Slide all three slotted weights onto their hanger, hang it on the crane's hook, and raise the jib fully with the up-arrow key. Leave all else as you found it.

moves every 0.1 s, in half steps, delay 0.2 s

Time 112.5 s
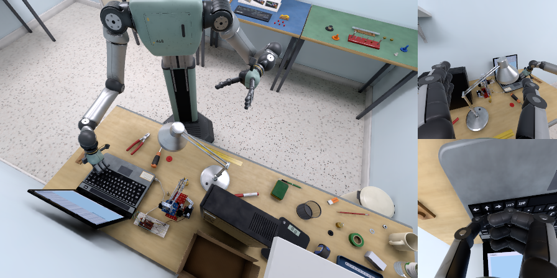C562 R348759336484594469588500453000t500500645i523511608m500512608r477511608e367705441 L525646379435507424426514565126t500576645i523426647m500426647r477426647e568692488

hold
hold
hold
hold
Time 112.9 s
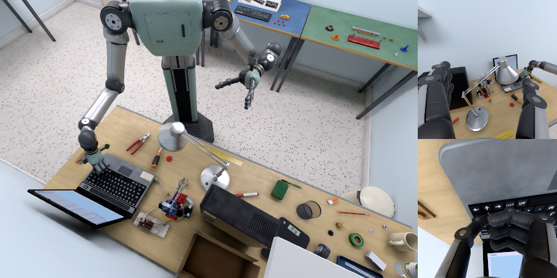C562 R348759336484594469588500453000t500500645i523511608m500512608r477511608e367705441 L525646379435507424426514565126t500576645i523426647m500426647r477426647e568692488

hold
hold
Rt500499500
hold
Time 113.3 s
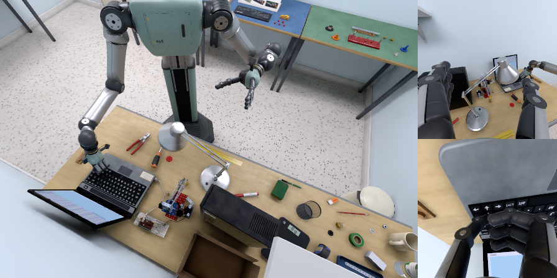C562 R348759336484594469588500453000t500500645i523511608m500512608r477511608e367705441 L525646379435507424426514565126t500576645i523426647m500426647r477426647e568692488

hold
hold
hold
hold
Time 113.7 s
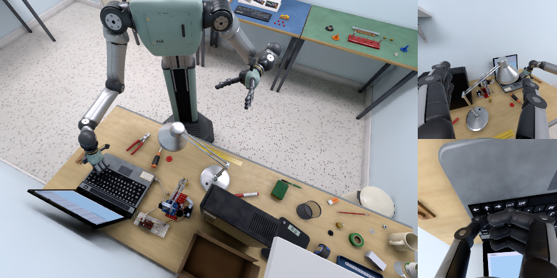C562 R348759336484594469588500453000t500500645i523511608m500512608r477511608e367705441 L525646379435507424426514565126t500576645i523426647m500426647r477426647e568692488

hold
R500484500
R501466502
R504440509
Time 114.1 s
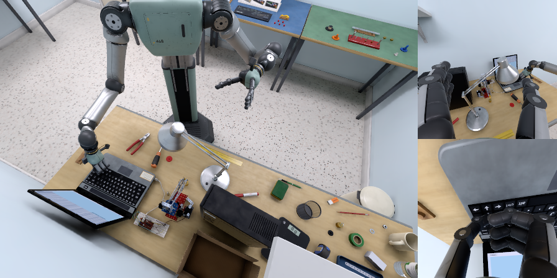C562 R348759336484594469588500453000t500500645i523511608m500512608r477511608e367705441 L525646379435507424426514565126t500576645i523426647m500426647r477426647e568692488

R510422522
R518418540
R525428555t500501500
R526440556
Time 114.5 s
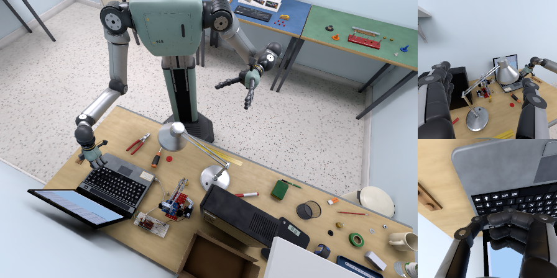C562 R349748338484594469588499453000t500500645i523511608m500512608r477511608e373706440 L525646379435507424426514565126t500576645i523426647m500426647r477426647e568692488

R521452550
R513466534
R507478521
R502490510
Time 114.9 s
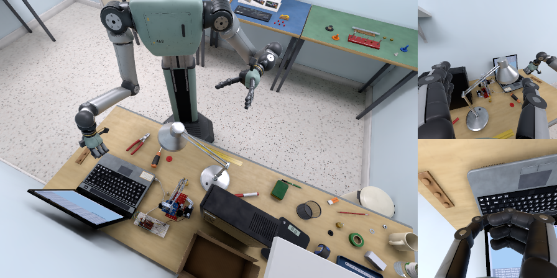C562 R354735349484594469588499453000t500500645i523511608m500511608r477511608e388710443 L525646379435506424426514565126t500576645i523426647m500426647r477426647e568692488

R500496504
hold
hold
Rt500496502i500501504m500500504r500501504
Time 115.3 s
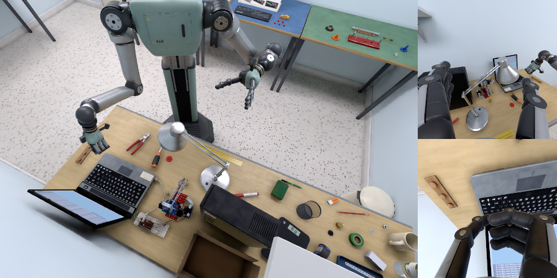C562 R356732351484594469588500453000t500501645i523511608m500511608r477511608e392710444 L525646379435507424426514565126t500576645i523426647m500426647r477426647e568692488

Rt500478507i500510521m500509521r500510521
Rt500451507i500534537m500533537r500533537
Rt500435500i500550534m500550534r500550534
Rt500445497i500553519m500554519r500553519
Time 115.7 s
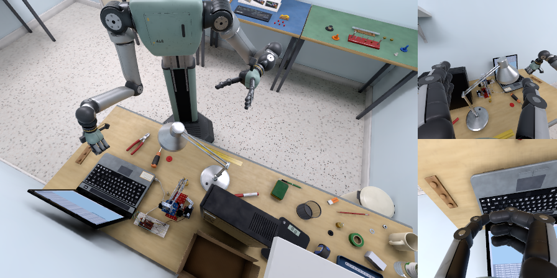C562 R356732351484594470588500453000t500497647i523512614m500512614r477512614e392710443 L525646379435507424426514565126t500576645i523426647m500426647r477426647e568692488

Rt500459492r500536504
Ri500517499
Ri500506499m500505499
Rm500501499r500501499
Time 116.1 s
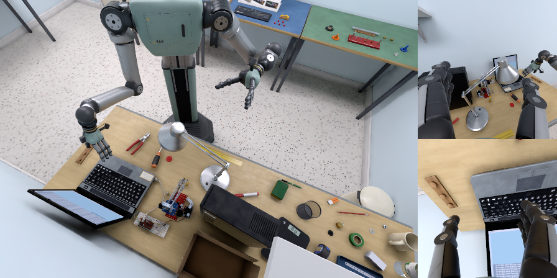C562 R356732351484594470588500453122t500432648i523571647m500572648r477571648e392710443 L525646379435507424426514565126t500576645i523426647m500426647r477426647e568692488

hold
hold
hold
hold
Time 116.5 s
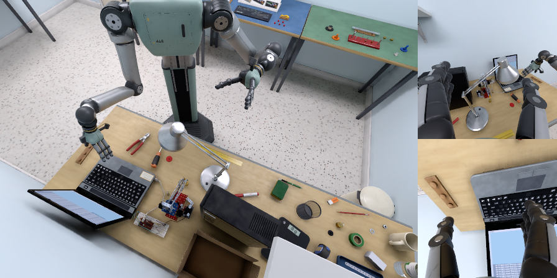C562 R356732351484594470588500453126t500425645i523574647m500574647r477573647e392710443 L525646379435507424426514565126t500576645i523426647m500426647r477426647e568692488

hold
hold
hold
hold
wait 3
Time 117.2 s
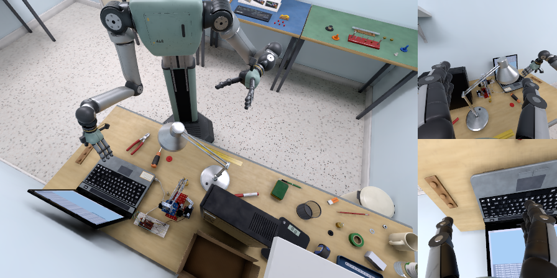C562 R356732351484594470588500453126t500424645i523574647m500574647r477574646e392710443 L525646379435507424426514565126t500576645i523426647m500426647r477426647e568692488

hold
hold
hold
hold
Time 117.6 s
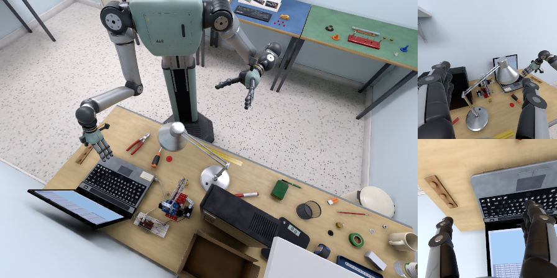C562 R356732351484594470588500453126t500424645i523574647m500574647r477574646e392710443 L525646379435507424426514565126t500576645i523426647m500426647r477426647e568692488

done
